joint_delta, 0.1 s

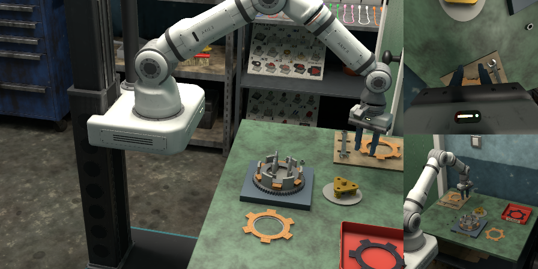R joints 1 50 80 0 50 -69, 697 -12 75, -1 -1 -100, -93 38 0, 35. Torso joints 509. Base. Camera 555 -1464 890, -20 85 -49, 97 24 1

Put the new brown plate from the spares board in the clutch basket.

R445504493506505511500 B500500500
